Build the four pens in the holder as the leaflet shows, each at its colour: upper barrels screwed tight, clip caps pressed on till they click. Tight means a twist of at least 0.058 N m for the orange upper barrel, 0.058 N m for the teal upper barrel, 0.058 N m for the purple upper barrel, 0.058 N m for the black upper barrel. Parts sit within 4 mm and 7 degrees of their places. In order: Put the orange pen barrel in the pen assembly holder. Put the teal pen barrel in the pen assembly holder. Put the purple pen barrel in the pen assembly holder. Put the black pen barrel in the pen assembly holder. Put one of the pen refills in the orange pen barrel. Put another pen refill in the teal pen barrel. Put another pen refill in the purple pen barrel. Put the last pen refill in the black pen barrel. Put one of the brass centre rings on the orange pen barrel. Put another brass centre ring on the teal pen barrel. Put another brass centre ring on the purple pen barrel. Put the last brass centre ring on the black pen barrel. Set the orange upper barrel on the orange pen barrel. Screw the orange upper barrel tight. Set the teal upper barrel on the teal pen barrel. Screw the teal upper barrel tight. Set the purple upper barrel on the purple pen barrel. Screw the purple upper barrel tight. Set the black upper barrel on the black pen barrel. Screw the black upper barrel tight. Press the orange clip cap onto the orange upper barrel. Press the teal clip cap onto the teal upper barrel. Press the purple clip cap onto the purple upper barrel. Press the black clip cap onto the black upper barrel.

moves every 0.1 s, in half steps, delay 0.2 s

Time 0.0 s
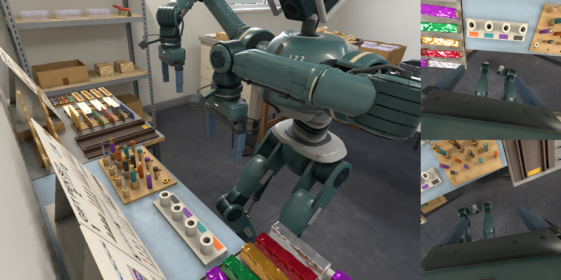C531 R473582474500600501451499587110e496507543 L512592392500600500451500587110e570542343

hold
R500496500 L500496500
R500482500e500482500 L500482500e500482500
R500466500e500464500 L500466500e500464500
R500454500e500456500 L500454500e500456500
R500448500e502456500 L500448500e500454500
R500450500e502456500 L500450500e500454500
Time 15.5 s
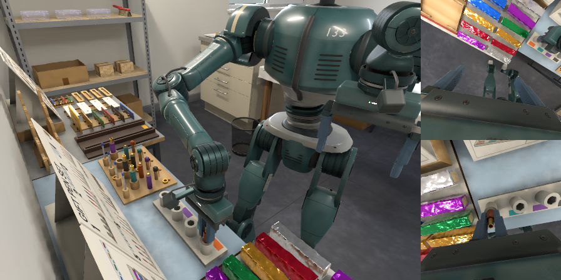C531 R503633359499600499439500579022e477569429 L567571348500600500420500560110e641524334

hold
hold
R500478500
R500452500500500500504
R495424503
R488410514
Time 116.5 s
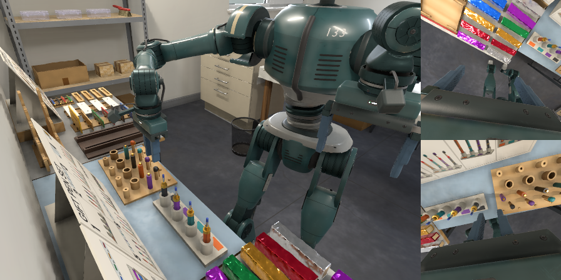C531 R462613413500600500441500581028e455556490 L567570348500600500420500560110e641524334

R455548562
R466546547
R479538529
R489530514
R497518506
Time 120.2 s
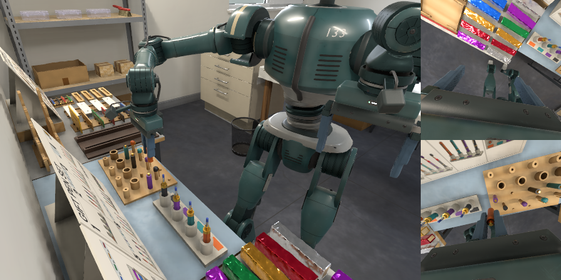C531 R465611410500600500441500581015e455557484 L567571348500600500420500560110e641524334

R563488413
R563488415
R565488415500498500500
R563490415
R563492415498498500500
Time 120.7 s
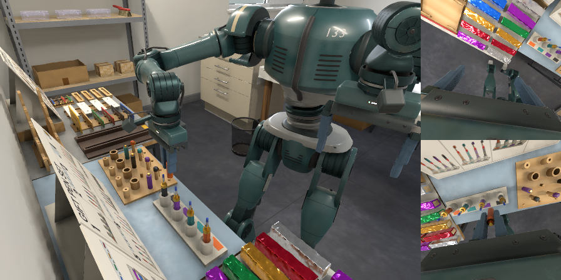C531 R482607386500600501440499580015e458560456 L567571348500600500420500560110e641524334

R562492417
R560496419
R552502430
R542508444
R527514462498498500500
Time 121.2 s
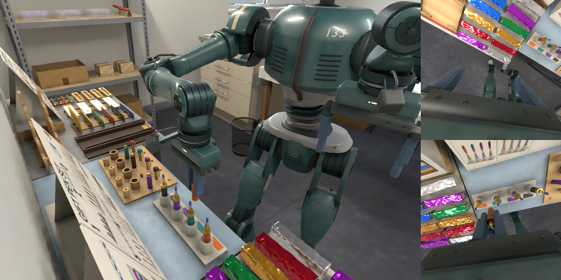C531 R499606365500600500440500580015e470560433 L567571348500600500420500560110e641524334

R514518478
R508516491
R502510498
hold
hold
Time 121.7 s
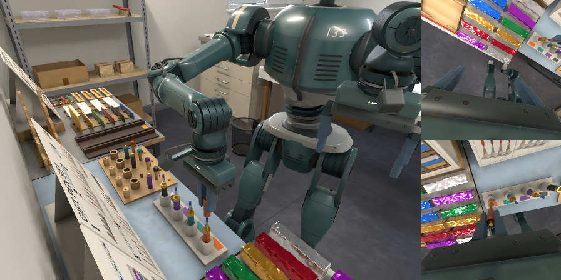C531 R503610359500600500439500579015e474561428 L567571348500600500420500560110e641524334

hold
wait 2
R500514500
R500528500500500502500
R500534500
R500530500
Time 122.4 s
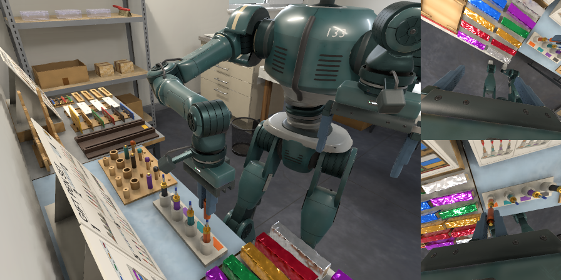C531 R503613359500600500439500579015e474562428 L567571348500600500420500560110e641525334

R500520500
R500508500
hold
hold
R500510500
R498520500
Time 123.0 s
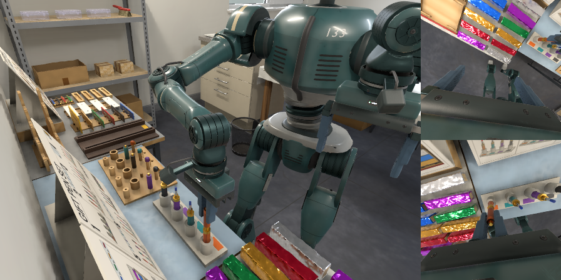C531 R503617359499600499439500579015e475564429 L567571348500600500420500560110e641525334

R498516500
hold
hold
R500504500
R500504500500508500500
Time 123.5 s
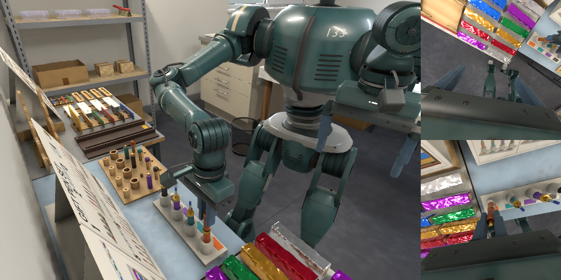C531 R503620359499600499439500579015e475565429 L567570348500600500420500560110e641524334

R500504500500546500500
R500504500500588500500
R500504500498608500500
R500504500498612500500
R500504500498612500500
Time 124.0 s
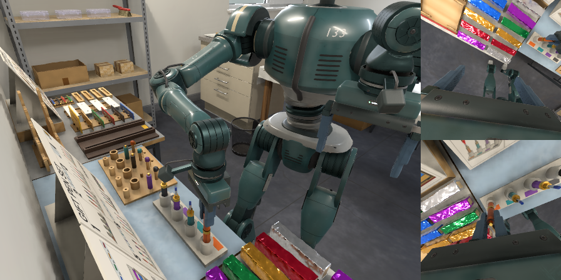C531 R503620359499600500478500598015e476567429 L567571348500600500420500560110e641525334

R500504500498612500500e512526504
R500504500498612500500
R500504500498614500500
R500504498498612500500
R500504498498612500500
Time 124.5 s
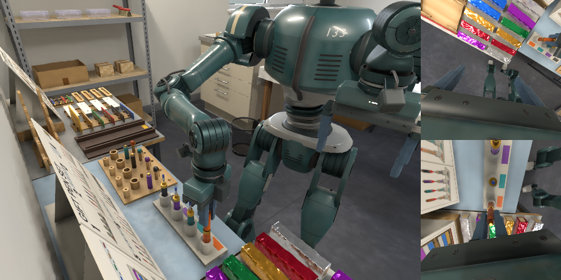C531 R503620359499600500573501568015e479573429 L567570348500600500420500560110e641524334

R500504500498612500500e518528503
R500504500498614500500
R498502500498612500500e510516502
R498502498498612500500e506508501
R498502498498610500500e498500502
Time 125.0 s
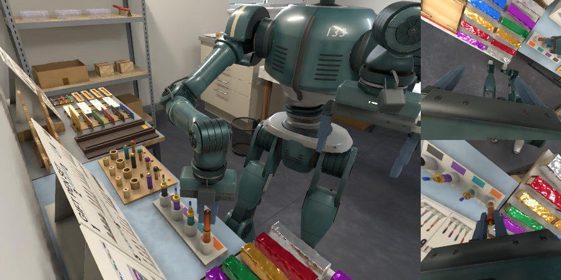C531 R503620359500600500595500470015e482578430 L567570348500600500420500560110e641524334

R498502500498612502500
R498502500500612502500e500500502
R500502500500612500500
R498502500500612500500e498498500
R498502500500610500500
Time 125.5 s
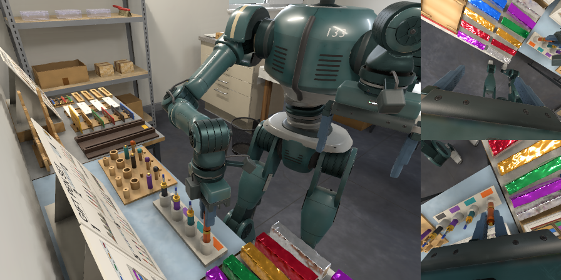C531 R503620359500600500521500402015e483579430 L567570348500600500420500560110e641524334

R498502500500612500500
R500502500500604500514
R500502500500566500505
hold
hold
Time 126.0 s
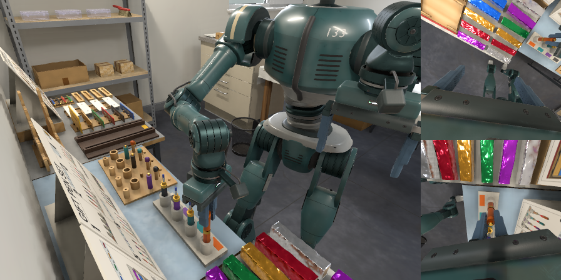C531 R503620359500600500431500428020e485582430 L567570348500600500420500560110e641524334

R500500502500492502500
R500500500500452502500
R500500500500412500500
R500500500500394500500
R500500500500388500500
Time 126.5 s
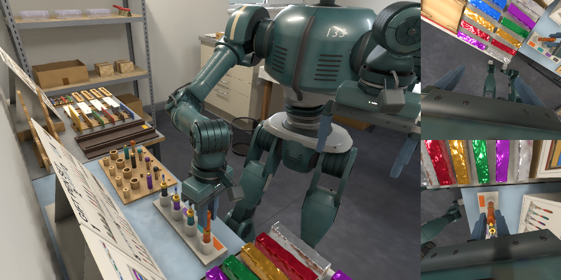C531 R503620359499600499446499416020e483580430 L567570348500600500420500560110e641524334

R498498500502390500500
R498500500502390500500
R500500500500388500500
R500500500500388500500
R500498500500390500500
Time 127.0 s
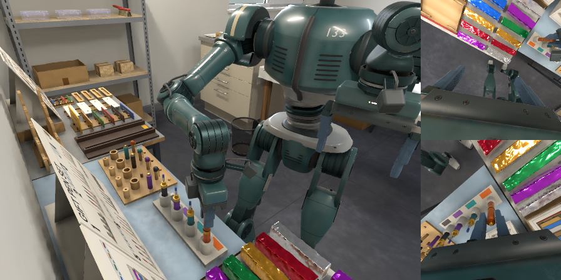C531 R503620359499600500546500411020e479573429 L567571348500600500420500560110e641524334

R500500500500390500500
R500500500500390500500
R500500500500390500500
R500498498500390500500
R500500500502390502500
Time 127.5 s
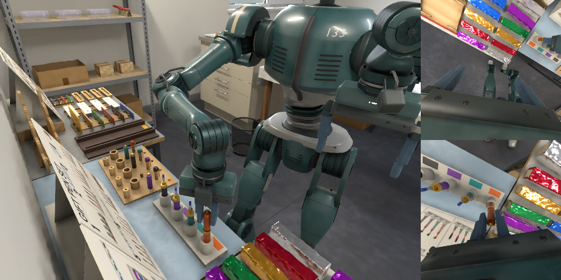C531 R503620359500600500600500495020e476567429 L567571348500600500420500560110e641524334

R500500500500390502500e496490499
R500500500500390500500
R500500500502388500500
R498500500502388500500
R500500500502390500500
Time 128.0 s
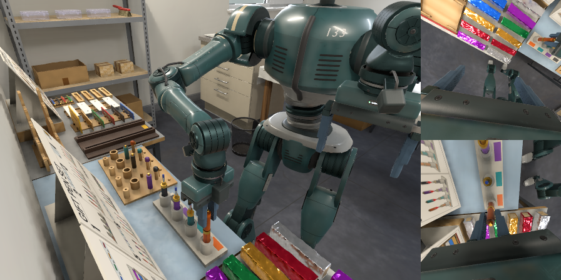C531 R503620359499600499554501584020e474563428 L567570348500600500420500560110e641524334

R500500500500390500500
R500500500500390500500
R500500500502390500500
R500500500502390500500
R500500500500388500500
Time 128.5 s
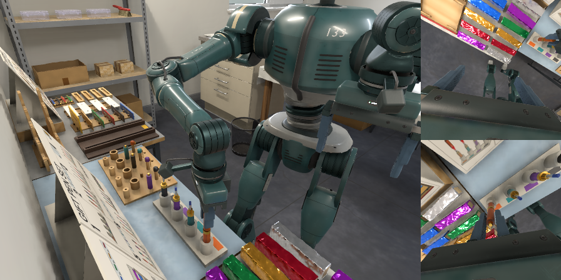C531 R503620359499600499454500589020e473559428 L567571348500600500420500560110e641524334

R500498500500388500500
R500500500502398502500
R500500500502436500500
R500500500500478500500
hold
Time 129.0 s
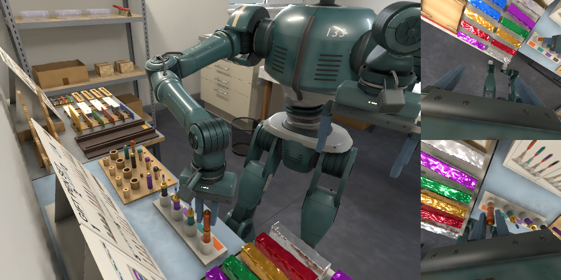C531 R503620359499600500401499511020e473556427 L567571348500600500420500560110e641524334

R500500500500500500488
hold
hold
hold
hold
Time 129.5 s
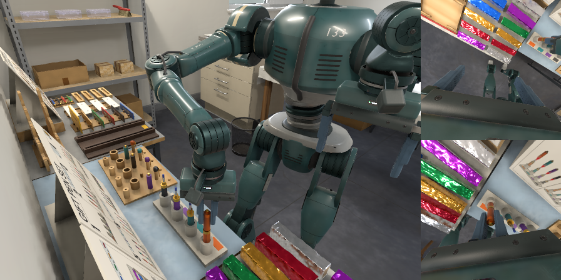C531 R503620359500600500400500507015e473556427 L567571348500600500420500560110e641524334

hold
R500500500500548500500
R500500500500594500500
R498500500498608500500e501518506
R498500500498610500500
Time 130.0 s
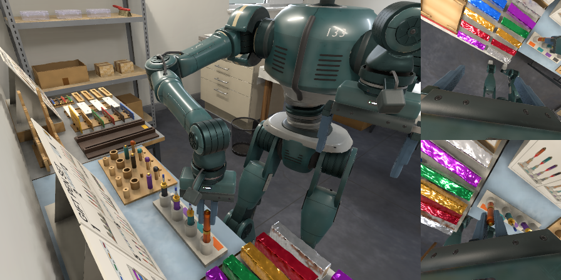C531 R503620359500600500405500531015e473557427 L567571348500600500420500560110e641524334

R498500500498612500500
R500500500500610500500
R500500500500612500500
R500500500498612500500
R500500500498610500500
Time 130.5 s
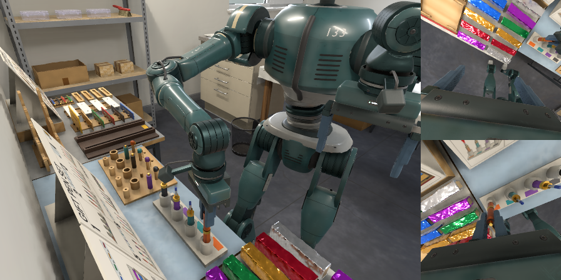C531 R503620359500600500479500598015e474561428 L567571348500600500420500560110e641524334

R500500500498612500500
R500500498500612500500
R498500498500610500500
R500500500498612500500e508522503
R500500500498612502500
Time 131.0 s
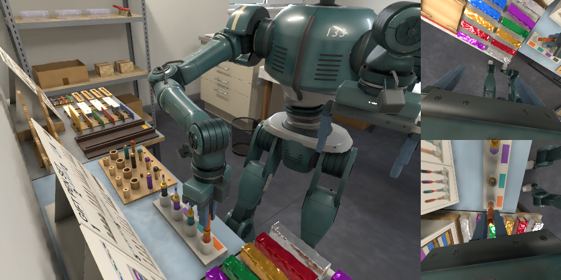C531 R503620359500600500574500567015e475564428 L567571348500600500420500560110e641524334

R500500500498610502500
R498500498500610500500
R498500498500612500500
R500500500498610502500
R500500500498612502500
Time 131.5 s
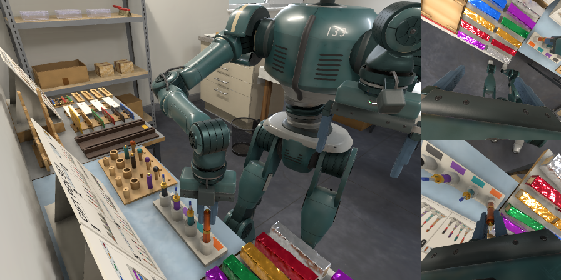C531 R503620359500600500595500470015e477570429 L567571348500600500420500560110e641524334

R498500500498612500500
R498500500500612500500e514526502
R500500500500610500500
R500500500500610502500
R500500500500612502500
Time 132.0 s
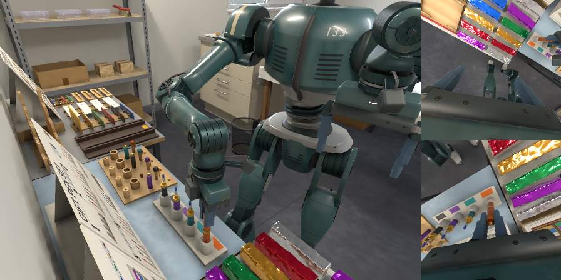C531 R503620359500600500521500402015e480576430 L567571348500600500420500560110e641525334

R500500500500612500500
R500500500500602500515
R500500500500562500505
R500500500500524500500
R500502500
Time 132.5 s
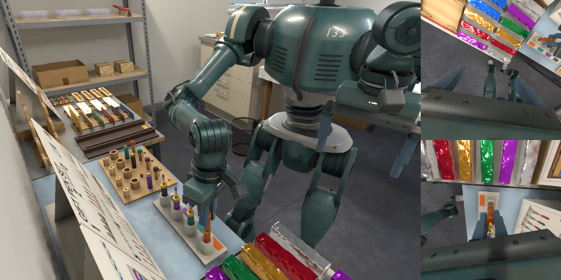C531 R503620359499600500431499428020e484581430 L567571348500600500420500560110e641524334

R500502500500492500500
R500500500500452500500
R500498500500410500500
R500500500500392500500
R500500500500390500500
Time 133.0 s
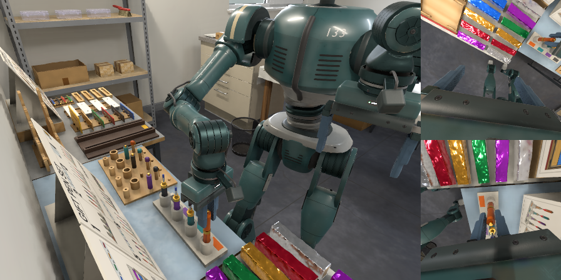C531 R503620359499600500446500416020e482579430 L567571348500600500420500560110e641524334

R500500500500388500500e488482500
R500500500500390500500
R500500500500388500500
R498500500500390502500
R500498500500390502500
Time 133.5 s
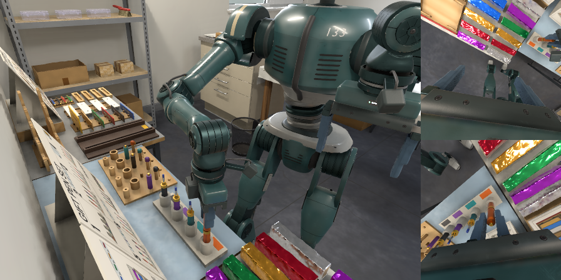C531 R503620359500600500546500411020e479573430 L567570348500600500420500560110e641524334

R500498500502388500500
R500500500502388500500
R500500500500390500500
R500500500500390500500
R500500500500388500500
